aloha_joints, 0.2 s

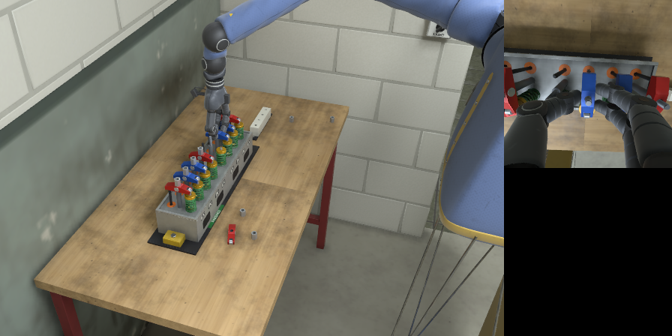R joints 100 26 -125 77 -62 15 -130, 915 -235 181, 1 -1 -100, 4 -100 1, 18, tips 0 -21 176, 15 20 178, -15 20 178. Torso joints 899. Base. Camera 251 1156 1162, 29 -75 -60, -93 -36 0
[1.748, 0.455, -2.179, 1.340, -1.088, 0.256, -2.275, 0.12, 0.000, -0.021, 0.176, 0.015, 0.020, 0.178, -0.015, 0.020, 0.178, 0.899, 0.000, 0.000, 0.000]

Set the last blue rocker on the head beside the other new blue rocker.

[1.747, 0.455, -2.179, 1.339, -1.087, 0.255, -2.275, 0.14, 0.000, -0.023, 0.176, 0.015, 0.022, 0.178, -0.015, 0.022, 0.178, 0.899, 0.000, 0.000, 0.000]
